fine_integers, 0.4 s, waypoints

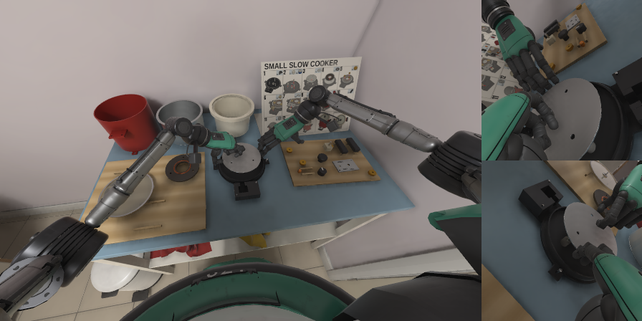R 491 -241 48, 4 -7 -100, -15 99 -8, 96, tips 15 -36 106, 21 130 107, 3 130 108, -12 131 104, -31 125 84. L 470 -33 51, 5 -12 -99, -17 98 -13, 27, tips 18 -17 107, 16 -75 107, 6 -44 74, -10 -40 66, -21 -39 59. Base. Head -9 48. Camera 103 -12 512, 61 -10 -79, -16 -99 1
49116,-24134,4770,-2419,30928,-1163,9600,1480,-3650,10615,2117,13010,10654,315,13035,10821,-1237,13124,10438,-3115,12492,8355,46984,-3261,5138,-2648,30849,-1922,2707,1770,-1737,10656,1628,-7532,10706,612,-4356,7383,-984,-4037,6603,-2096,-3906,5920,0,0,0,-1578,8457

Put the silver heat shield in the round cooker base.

48807,-23524,4551,-2496,30916,-1035,9600,1475,-3628,10603,2118,13039,10626,311,14841,9521,-1240,13115,10448,-3051,12423,8436,46921,-3856,4962,-2496,30781,-1952,1167,1770,-2141,10259,1591,-7522,10696,610,-4354,7372,-992,-4059,6605,-2066,-3906,5910,15,0,0,-1574,8457
